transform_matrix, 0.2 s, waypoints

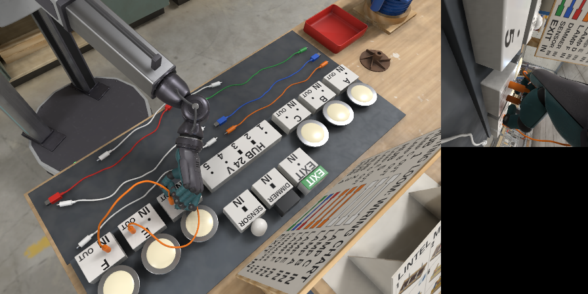R 768 -318 55, -35 -81 -46, 92 -39 -2, 10, tips 18 27 104, 18 69 105, 6 36 86, -9 32 78, -18 32 70. Base. Camera 984 -482 769, -22 44 -87, 89 46 1
matrix: 0.161 0.921 -0.354 0.768 0.435 -0.389 -0.812 -0.318 -0.886 -0.023 -0.463 0.055; gripper: 0.010; thumb: 0.018 0.027 0.104; index: 0.018 0.069 0.105; middle: 0.006 0.036 0.086; ring: -0.009 0.032 0.078; little: -0.018 0.032 0.070
base: 0.000 0.000 0.000

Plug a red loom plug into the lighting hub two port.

matrix: 0.161 0.921 -0.354 0.771 0.435 -0.389 -0.813 -0.309 -0.886 -0.023 -0.463 0.065; middle: 0.007 0.036 0.086; little: -0.018 0.032 0.071
